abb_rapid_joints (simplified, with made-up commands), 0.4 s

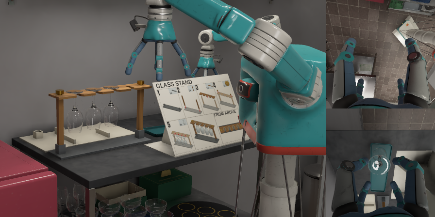R joints 90 131 -109 93 106 -77 -108, 183 -707 198, 0 0 -100, 14 99 0, 73, tips 0 -43 124, 43 0 123, 0 43 123, -43 0 123. L joints 104 80 -70 84 -69 114 -58, 435 398 436, 0 0 -100, 0 -100 0, 126, tips 0 73 123, 73 0 123, 0 -73 123, -73 0 123. Torso joints 514. Base. Camera 478 1721 656, -4 -97 -23, -100 4 3
T_ROB_R: MoveAbsJ [89.5,131.4,-109.3,93.4,105.9,-76.6,-107.6], v10, fine, tool0;
T_ROB_R: g_MoveTo 73.1;
T_ROB_R: Set_thumb [0.0,-43.3,123.6];
T_ROB_R: Set_index [42.8,0.0,123.2];
T_ROB_R: Set_middle [0.0,43.2,123.4];
T_ROB_R: Set_ring [-42.6,0.0,123.1];
T_ROB_L: MoveAbsJ [104.1,80.0,-69.8,84.4,-68.8,114.5,-57.6], v10, fine, tool0;
T_ROB_L: g_MoveTo 126.1;
T_ROB_L: Set_thumb [0.0,72.7,123.1];
T_ROB_L: Set_index [72.8,0.0,123.1];
T_ROB_L: Set_middle [0.0,-72.8,123.1];
T_ROB_L: Set_ring [-72.8,0.0,123.1];
Set_torso [513.9];
Set_base [0.0,0.0,0.0];

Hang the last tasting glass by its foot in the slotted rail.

T_ROB_R: MoveAbsJ [89.3,130.4,-111.4,92.6,106.4,-74.4,-108.3], v30, fine, tool0;
T_ROB_R: g_MoveTo 73.5;
T_ROB_R: Set_thumb [0.0,-43.5,123.6];
T_ROB_R: Set_middle [0.0,43.5,123.4];
T_ROB_R: Set_ring [-43.4,0.0,123.1];
T_ROB_L: MoveAbsJ [104.1,79.9,-69.8,84.4,-68.8,114.5,-57.5], v10, fine, tool0;
Set_base [0.2,0.0,0.0];
